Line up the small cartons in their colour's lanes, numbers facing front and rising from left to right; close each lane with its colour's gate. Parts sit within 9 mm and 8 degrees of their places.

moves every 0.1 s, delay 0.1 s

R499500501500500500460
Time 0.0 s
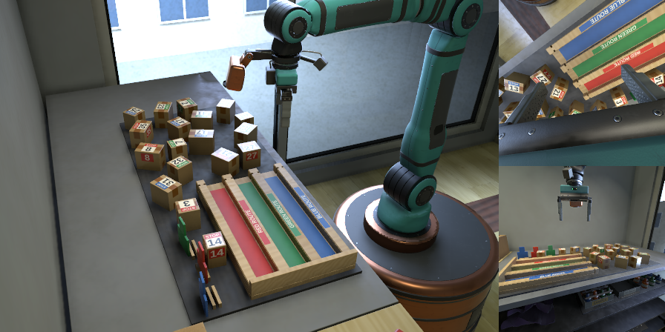C534 R521647523500600500504500400110

R496500499500500500460
R490500497500499500466
R479501491500497500500
R467501485500496500500
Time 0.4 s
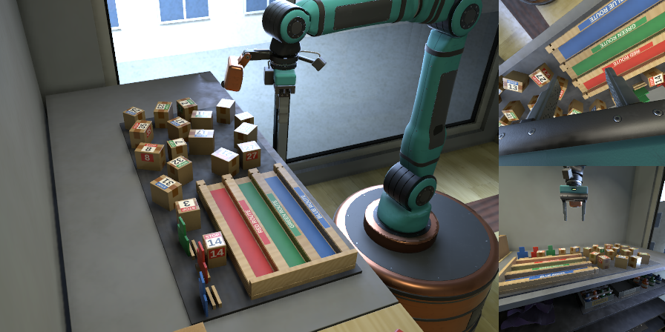C534 R518647522500600500505500400066

R453503478500494500500
R442505473500493500500
R434513470499491500500
R431523468499491500500
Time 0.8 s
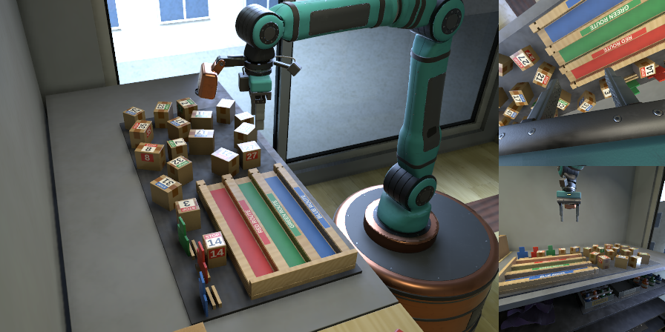C534 R498649512500600500514500401066

R430534468500491500500
R431542468500491500500
R437546470500492500500
R446547474499493500500
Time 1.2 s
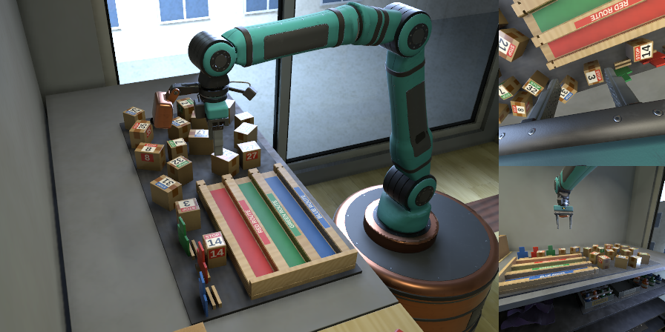C534 R473663500500600500525500403066

R460546481499495500500
R473546488499496501500
R486544494
R495542498
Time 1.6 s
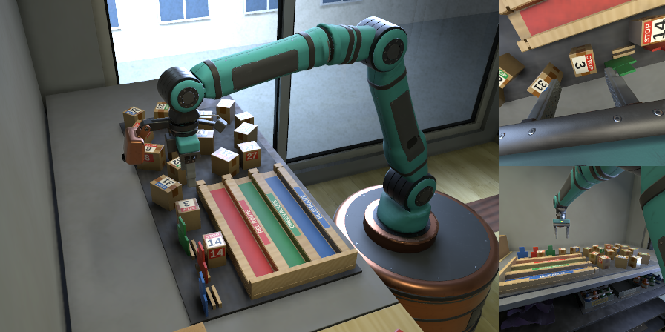C534 R461680495500600500531500405066

R500534500500500500500
R501525501
R501513501
R501505501
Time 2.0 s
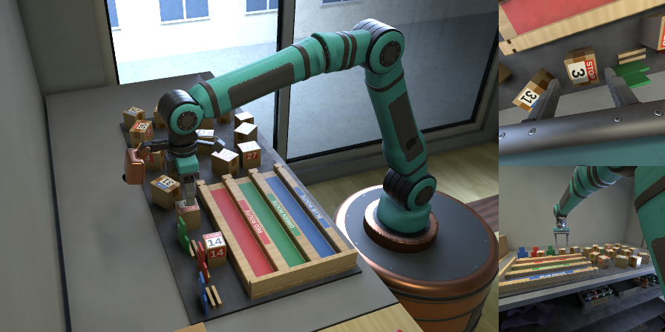C534 R461691494501600500531500405066

hold
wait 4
R501498502
hold
hold
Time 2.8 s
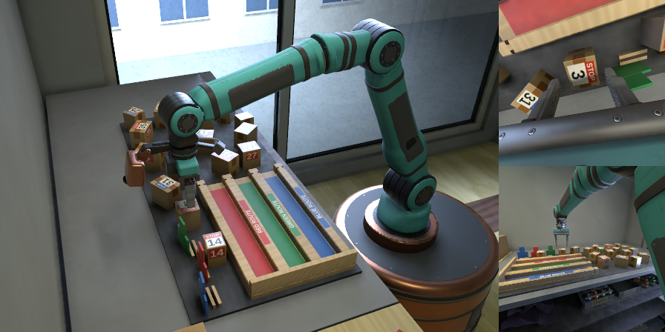C534 R461691495500600500531500405066

hold
R500500501
R500503500
R500506500
R499513499
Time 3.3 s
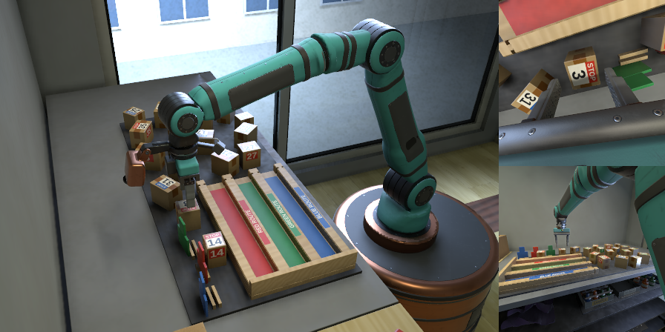C534 R461692495500600500531500405066

R499519499
R499524500
R500523500
R500517501500500501500
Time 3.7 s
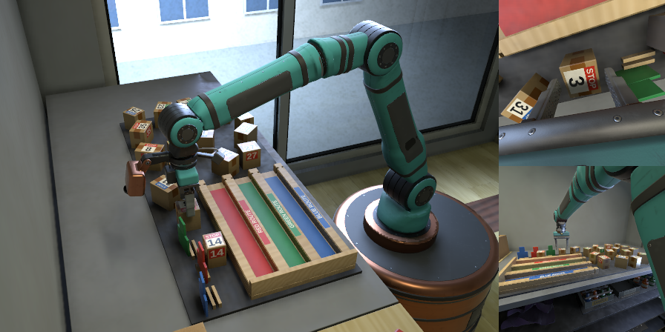C534 R460700494501600500531500405066

R500512501
hold
hold
hold
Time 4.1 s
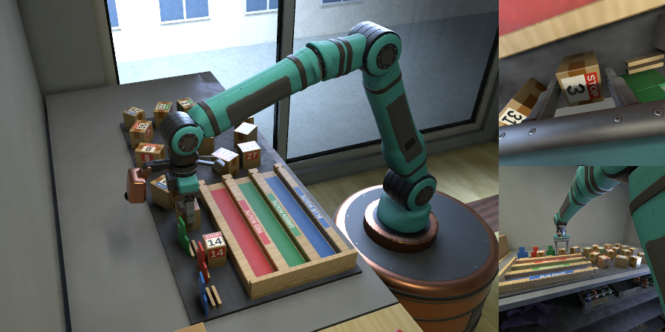C534 R460703494500600500531500405066

R501499501500500500482
hold
hold
R501499501500500500497
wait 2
R501492501499500500497
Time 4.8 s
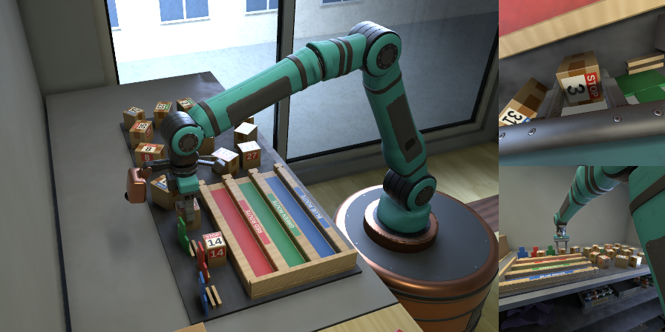C534 R460703494500600500531500405050

R501482500499501500497
R504466498500503500497
R508453493500507500497
R518447484500515500497
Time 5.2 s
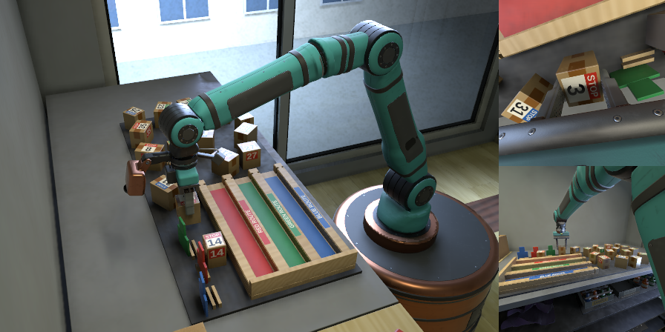C534 R462693493500600500527500404050

R528448474500525500497
R540461462500536500497
R549474454500544500497
R555488449500549500497
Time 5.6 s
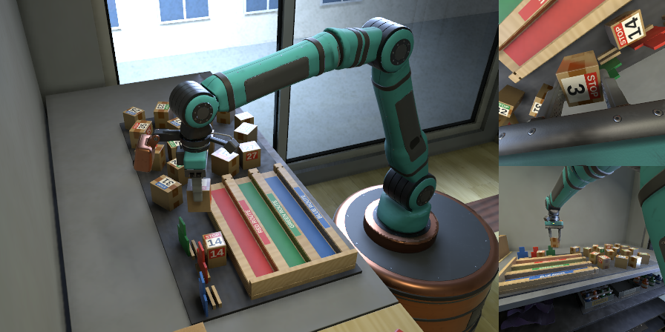C534 R474678480500600500487500401050

R557495447500550500497
R557499446500551500497
R555502447499550499497
R549509453499545499497
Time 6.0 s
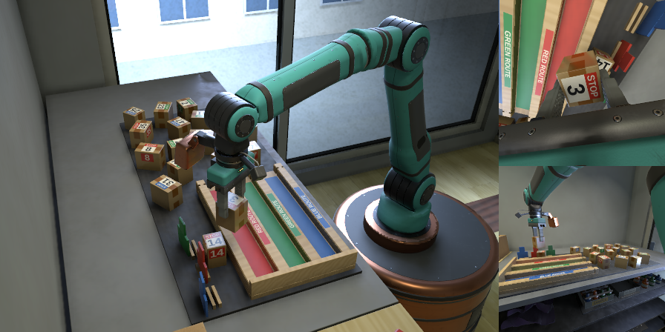C534 R495677460499600500430500429050

R541518461499538499497
R530528472500528500497
R519534482500518499497
R509531491500509499497
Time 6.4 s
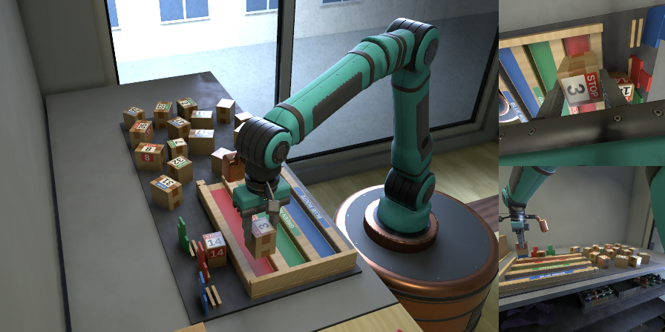C534 R507685448499600500408499461050

R503522497499503499497
R501511500499501500497
R501503501500500500497
R500500501500500500497
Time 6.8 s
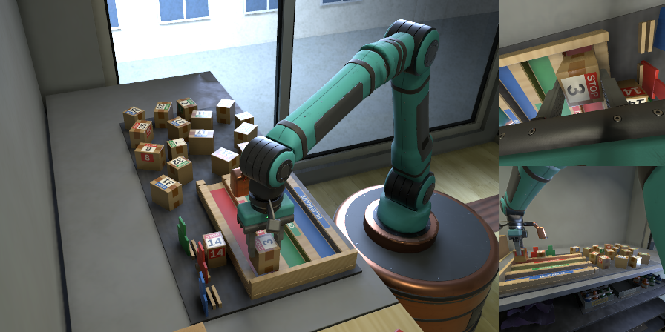C534 R508691447500600500407500464050

R500500501500500500497
R500500501500500500497
hold
R500503500500499500500
R500508499
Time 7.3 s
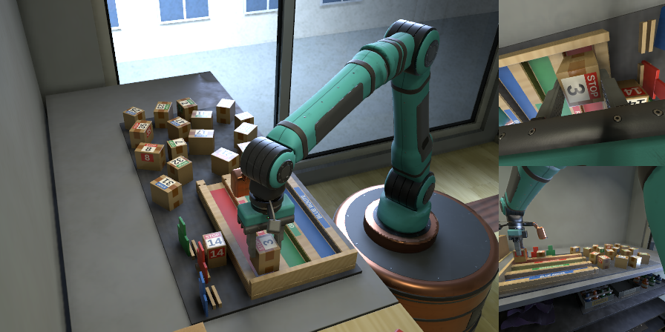C534 R508692447500600500407500464050

R501515497
R502519496
R502517497
R501512498
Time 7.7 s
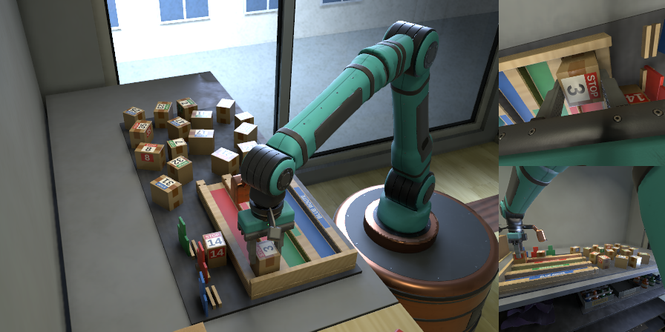C534 R508697446500600500407500464050

hold
hold
hold
R500500501500499500517
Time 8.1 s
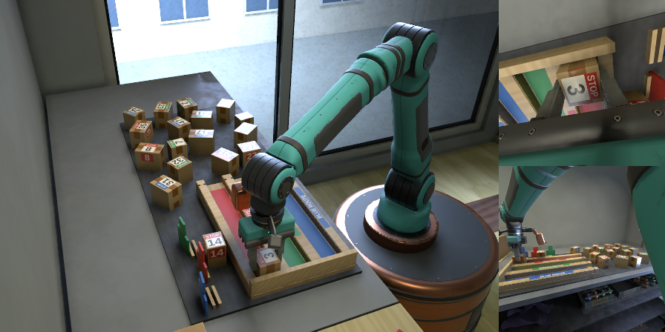C534 R508699445500600500407500464050

hold
hold
R500499501
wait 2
R500498501
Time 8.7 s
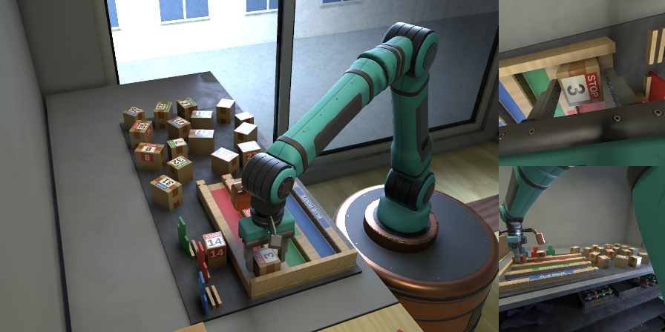C534 R508699445500600500407500463067

R500492501
R500485501
R500476501
R500473502
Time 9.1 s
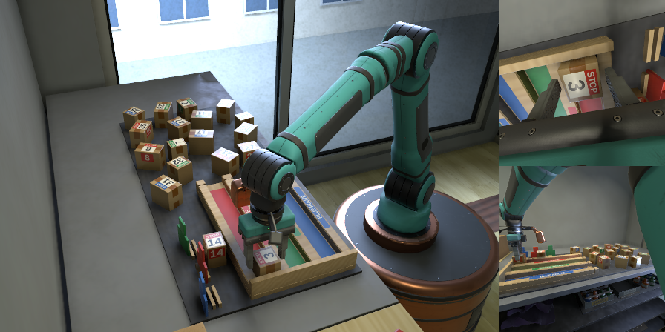C534 R508695445500600500407500463067

R497478506500499500500
R492488511499498500500
R484496522500495500500
R476499533500492500500
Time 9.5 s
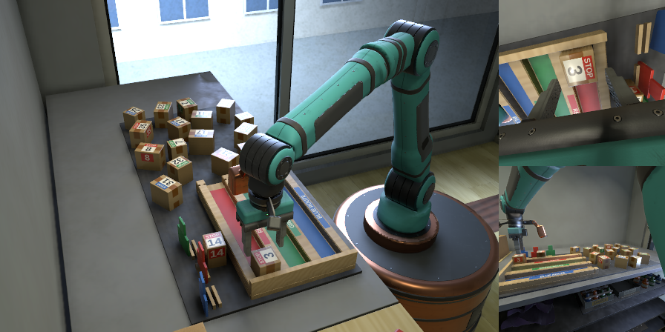C534 R506689449500600500408500460067

R467500547500489500500
R461500555500487500500
R457500561500485500500
R456500562500485500500
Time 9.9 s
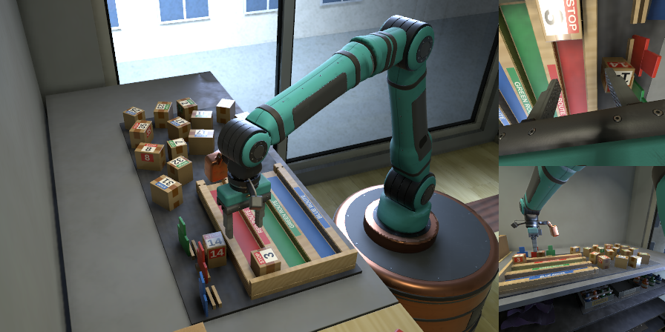C534 R493689467500600500416500446067

R456500563500485501500
R456499563500485501500
R455499563500485501500
R455500563501485500500
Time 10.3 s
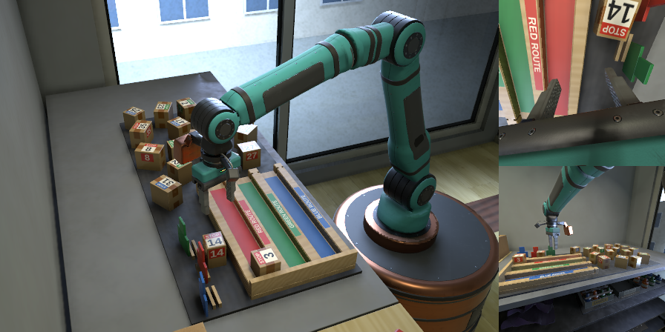C534 R477689490500600499428499431067

R455500563501485500500
R455500563501485501500
R455499563500485501500
R456500563500485501500
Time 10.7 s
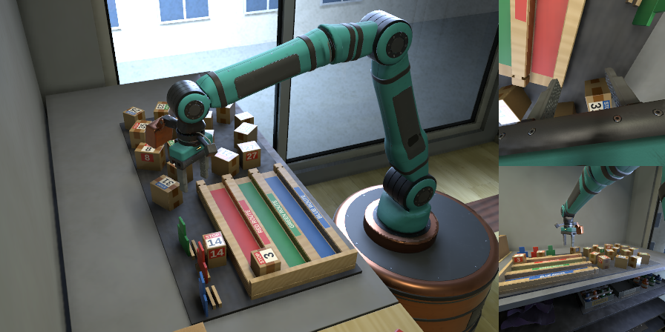C534 R460689513500600499442500418067

R456500563500485501500
R455500563501485501500
R455500563501484500500
R456499563501485500500
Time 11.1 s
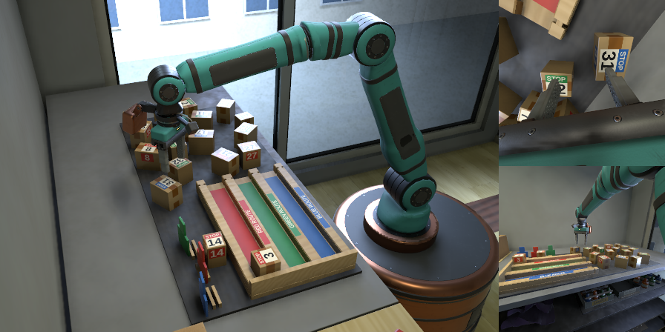C534 R444690536500600500460500409067

R458500561500485500500
R461499557500487501500
R467500547500489501500
R475501536500491501500
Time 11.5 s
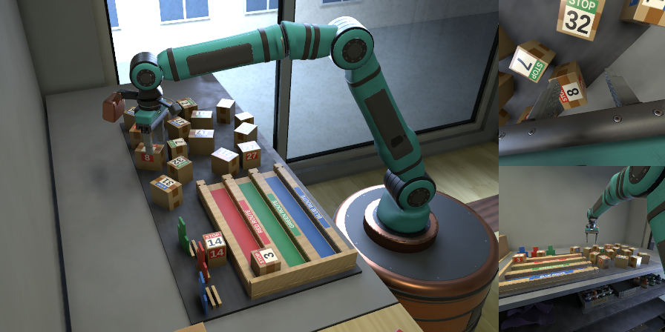C534 R429690557500600499476500403067

R485504523
R492506513500497500500
R497505505
hold
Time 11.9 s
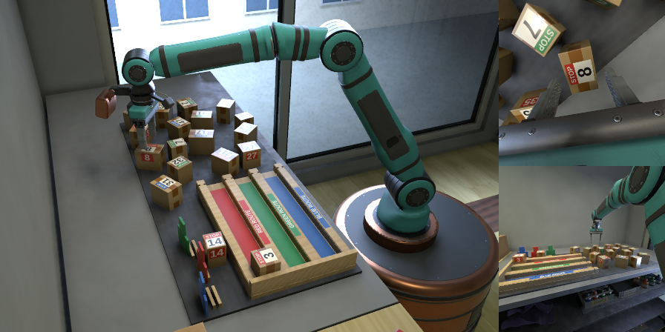C534 R425692562500600499481499402067

R501500501
hold
hold
R501504501
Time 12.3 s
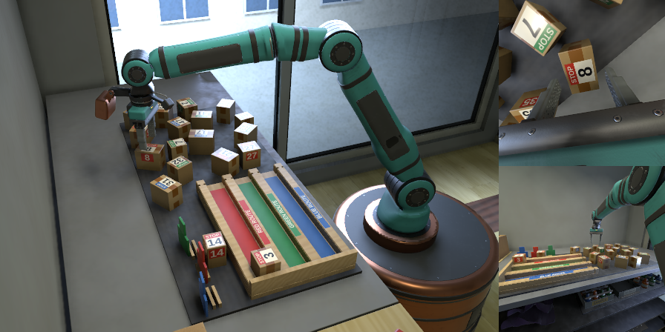C534 R425692563500600499481500402067

R502510502
R502519502501500501500
R502525502
R502524501
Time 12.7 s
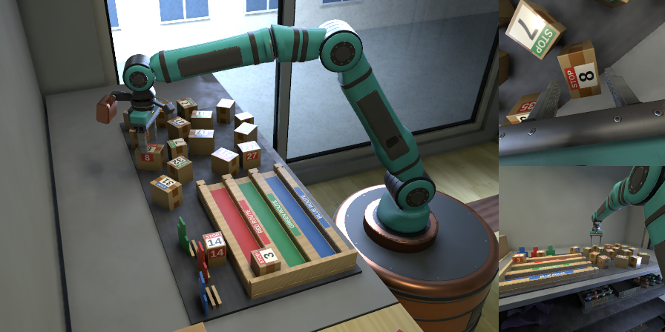C534 R425698563500600500481500402067

R501518501
R501509501
hold
hold
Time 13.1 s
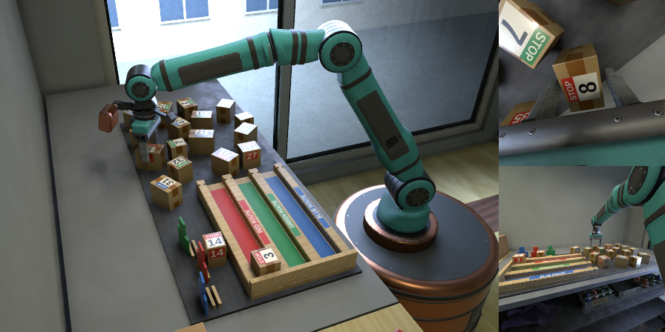C534 R426703563500600500481500402067

R501499501500500500481
hold
hold
hold
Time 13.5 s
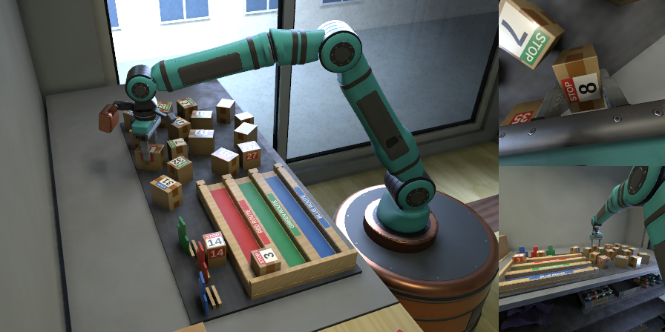C534 R426703563500600501481501402050

hold
R501499501500500500497
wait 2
R500491501500500500497
R500482501500500500497
R501466501500500500497
R502455501499500500497
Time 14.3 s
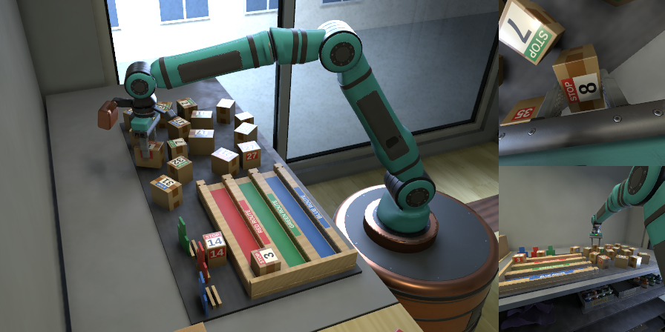C534 R425698563500600501481501402050

R501454501499500500497
R501462501500500500497
R500478501500500500497
R501490500500500500497
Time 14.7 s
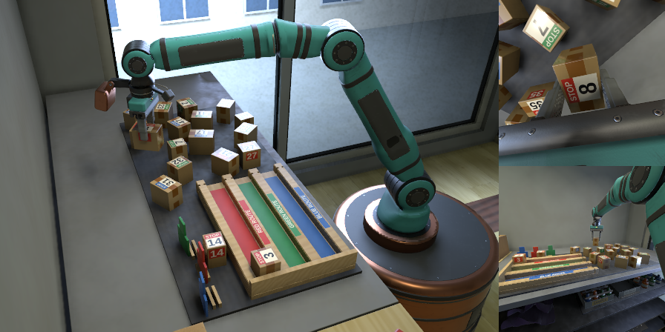C534 R426683563500600500481500402050

R503497498500499500497
R507499494500496500497
R514499484500490500497
R522499473500483500497
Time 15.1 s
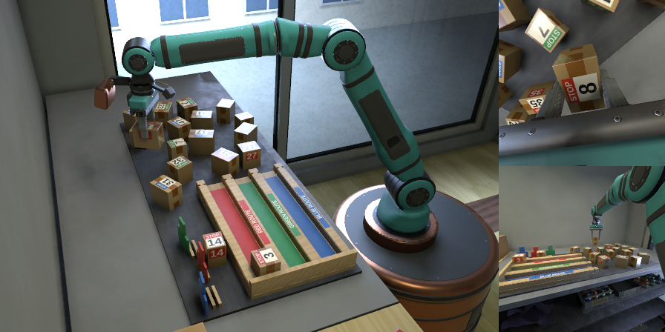C534 R428683561500600500486500401050

R533499459500475500497
R541499449500468500497
R546499442500464500497
R548499440500463500497
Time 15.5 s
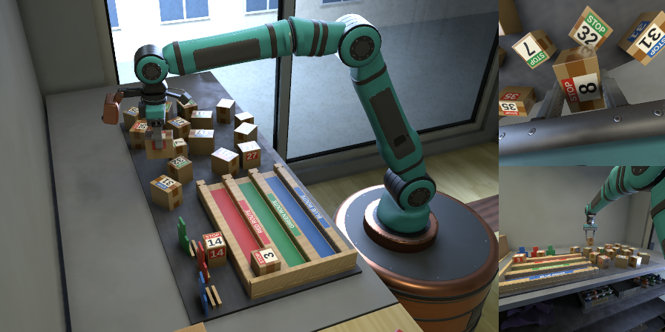C534 R441683543500600501523501403050

R549499439499462500497
R549499439499462499497
R549499439499462499497
R549500438500462499500
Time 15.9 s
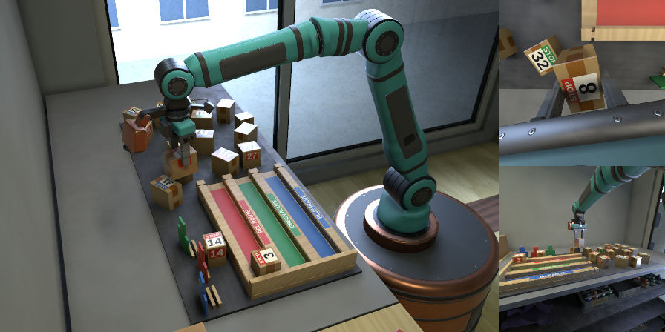C534 R458683520500600501566501425050

R549500438499462500497
R549500438499462500497
R548499439499462499497
R548499439500462499497
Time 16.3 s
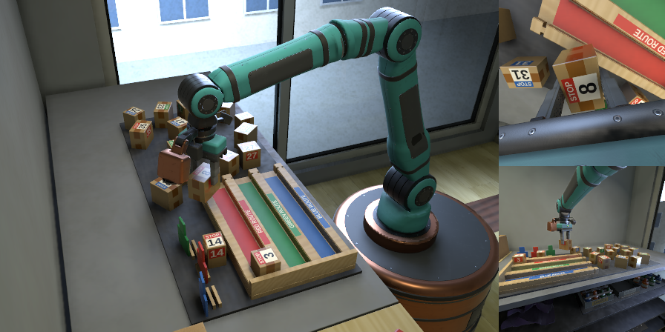C534 R476683497499600501593501464050

R548500438500462499500
R548500439500463499500
R545501443499465499497
R540503450499469499497
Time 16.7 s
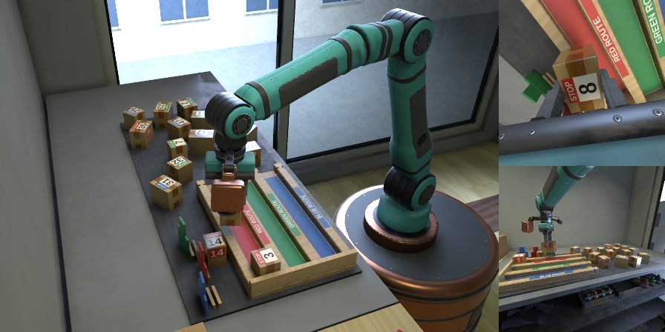C534 R493684475499600501599501511050

R531511461499476499497
R522519472499483500497
R511522485499491500497
R505517494500496500497
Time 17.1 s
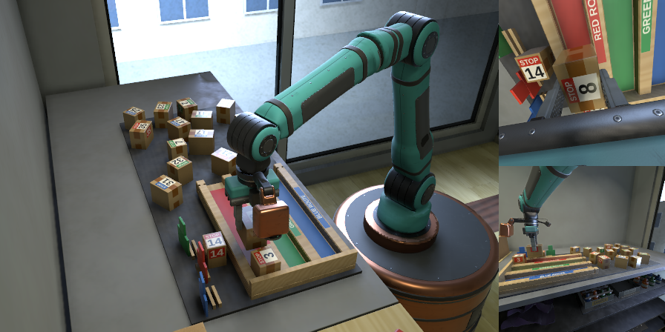C534 R502689463499600501594501535050

R501510500500499499497
hold
hold
hold
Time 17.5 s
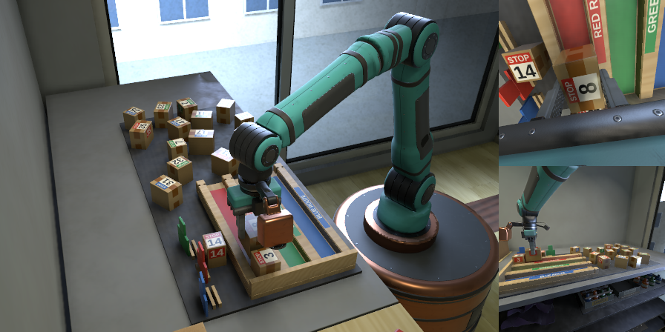C534 R502692463500600501593500536050

hold
hold
R499500501
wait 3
R500503499
R500508498500499500500
R501515496
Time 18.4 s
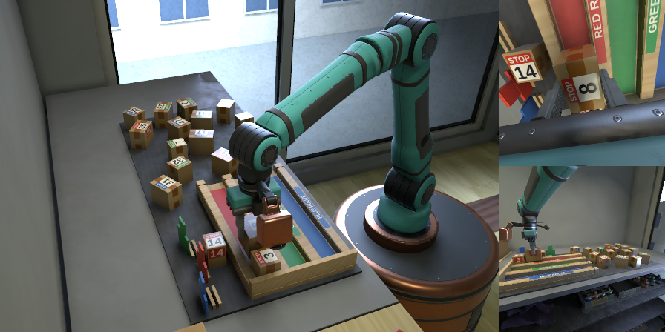C534 R502693462500600501593500536050

R502518496
R502516496
R502511497
R501505499
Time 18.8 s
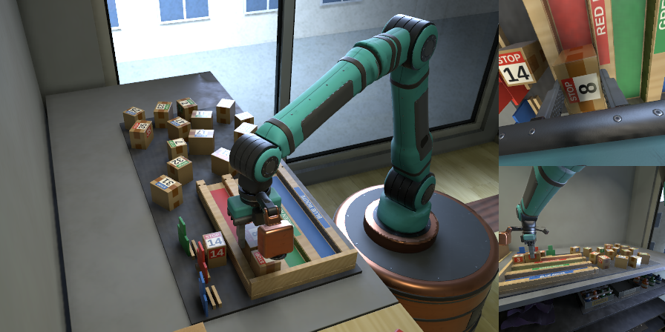C534 R502699461500600501593500537050

hold
hold
R500500501500499500517
hold
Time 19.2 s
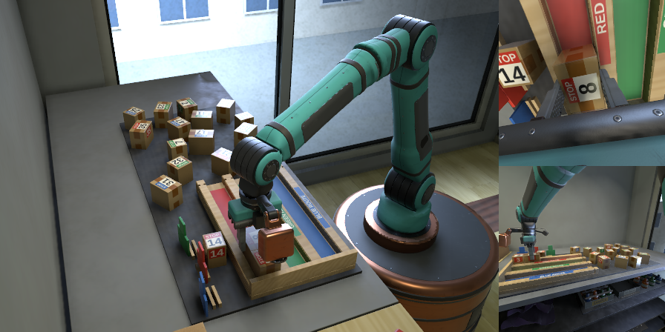C534 R502699460500600500593500537050

hold
hold
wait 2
R500496500
R500490500
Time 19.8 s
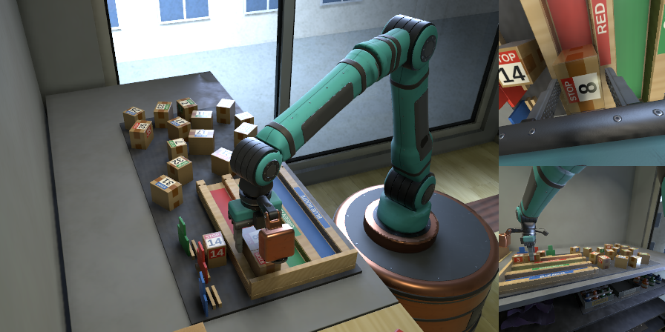C534 R502699460500600501593500537067

R500481501
R500473501
R500474502500502500500
R498483501500505500500
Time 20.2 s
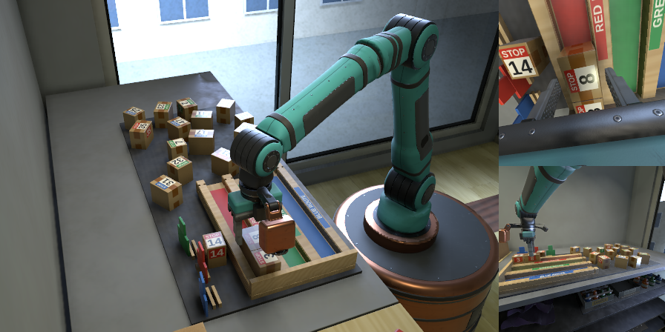C534 R502691460500600500593500537067

R494492501500512500500
R489498501499520500500
R485499502499530500500
R481500503500539500500
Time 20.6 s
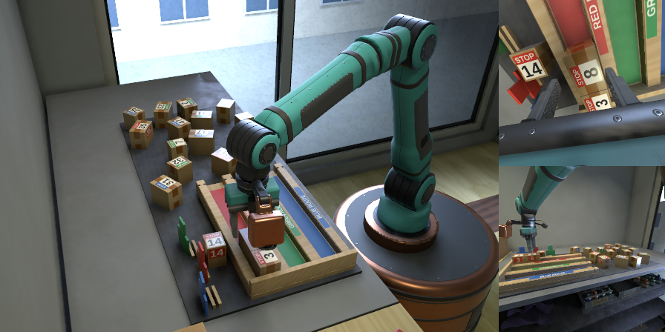C534 R499689461500600500599500515067

R477500503500545500500
R475500502500549500500
R475499502500550501500
R475499503500551501500
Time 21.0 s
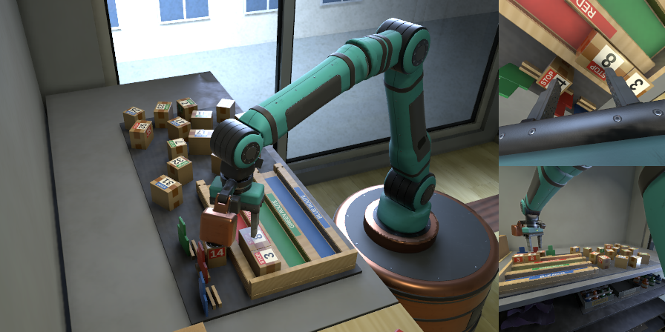C534 R491690461500600500590500456067

R476499503500549501500
R477500502499547500500
R480500501499541500500
R484500502500533500500
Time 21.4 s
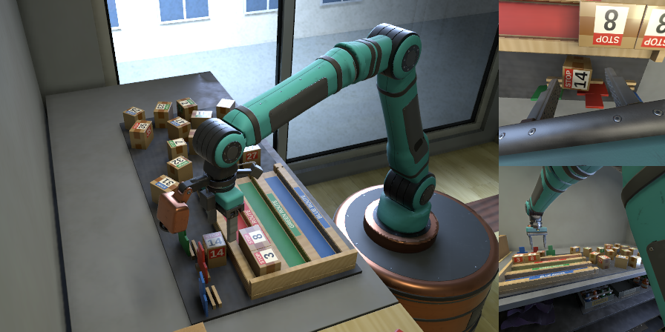C534 R482689462500600500549500413067

R489502502500522500500
R494505502500513501500
R498506501500506501500
R500504501
